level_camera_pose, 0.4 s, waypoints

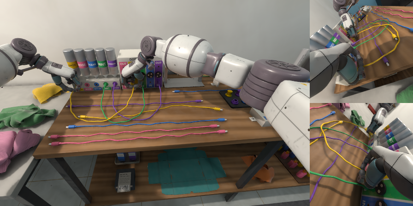R -115 412 665, 5 98 18, -100 4 7, 0, tips 25 48 134, 28 67 135, 9 55 89. L -426 409 631, 6 99 13, -97 9 -21, 0, tips 27 -49 135, 32 -67 136, 8 -56 78. Base. Head -5 38. Camera 1249, 0 62 79, 100 0 0
R471603416505598518400504507000t500500500i500500500m500500500 L394602408506599513403509479000t500500500i500500500m500500500 B500500500 E500500

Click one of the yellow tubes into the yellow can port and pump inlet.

R472603418505598518400503508000t499505498i500497499 L394603409506599513403509479000t499486492i498513492
